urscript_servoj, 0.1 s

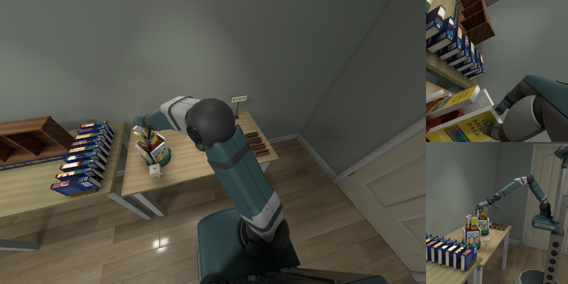R joints -38 33 94 -5 -27, 611 427 334, 47 2 -88, 48 83 28, 0, tips 15 37 124, 16 59 125, 7 45 63. Torso joints 646. Base. Head -9 50. Camera 16 161 873, 63 -10 -77, -16 -99 0
servoj([-0.6618, 0.5691, 1.6486, -0.0795, -0.4630])
rq_move(254)
set_thumb([0.015, 0.037, 0.124])
set_index([0.016, 0.059, 0.125])
set_middle([0.007, 0.045, 0.063])
set_torso([0.646])
set_base([0.000, 0.000, 0.0000])
set_head([-0.1577, 0.8783])

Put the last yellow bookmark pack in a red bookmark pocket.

servoj([-0.6581, 0.5803, 1.6473, -0.0834, -0.4446])
set_thumb([0.016, 0.050, 0.118])
set_index([0.018, 0.046, 0.120])
set_base([0.000, 0.000, -0.0001])
set_head([-0.1556, 0.8783])
